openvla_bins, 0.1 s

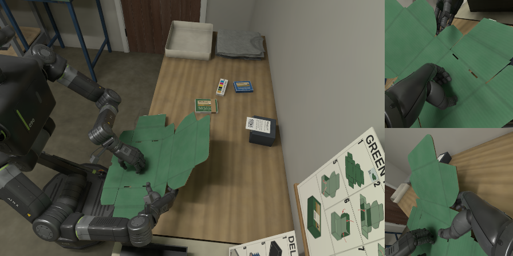R -125 216 990, -33 -46 83, 93 2 38, 73, tips 15 4 124, 21 95 125, 4 89 125, -12 90 122, -27 90 109. L -263 178 1120, -5 63 78, -97 -22 12, 42, tips 15 -17 124, 21 -73 125, 4 -74 125, -12 -77 122, -27 -79 109. Base. Camera 1822, 4 -62 -78

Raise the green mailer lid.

120 128 128 130 138 110 183 128 128 128 128 127 128 128 128 128 128 128 128 128 128 128 128 128 128 128 128 128 129 128 128 128 128 127 128 128 128 128 128 128 128 128 128 128 128 128 128
